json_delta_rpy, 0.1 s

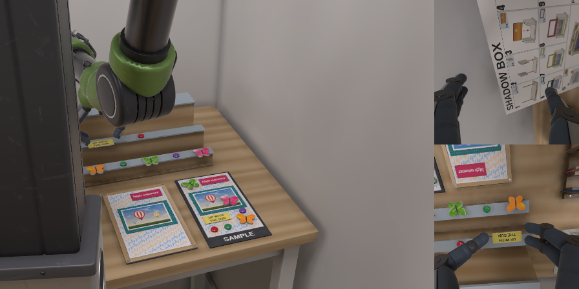R 520 -82 95, 0 1 -100, -24 97 1, 55, tips 0 -36 136, 12 36 137, -12 35 137. L 554 395 285, 67 23 -71, -74 9 -66, 126, tips 0 75 145, 12 -74 147, -12 -74 147. Camera -584 -170 740, 85 -14 -51, -13 -99 5

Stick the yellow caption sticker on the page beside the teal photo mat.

{"right": {"position": {"x": 0.3, "y": -0.1, "z": -0.7}}}
